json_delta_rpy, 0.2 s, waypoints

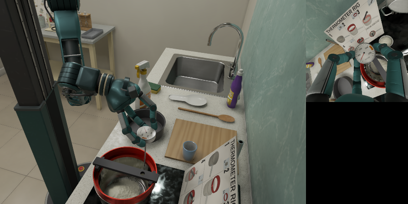R 387 -425 1224, 62 -27 -74, -79 -18 -59, 37, tips 0 -13 153, 47 27 155, -11 7 153. Base. Camera 366 -884 1641, 5 81 -58, 100 -4 4

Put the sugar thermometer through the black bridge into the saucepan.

{"arm": {"position": {"x": -9.4, "y": -4.2, "z": -1.2}, "rotation": {"roll": -0.2, "pitch": 0.4, "yaw": -0.5}, "grip": 0.15, "thumb": {"thumb_x": 0.0, "thumb_y": 4.7, "thumb_z": -2.0}, "index": {"index_x": -18.5, "index_y": -11.1, "index_z": -2.2}, "middle": {"middle_x": 6.4, "middle_y": -3.6, "middle_z": -3.1}}}
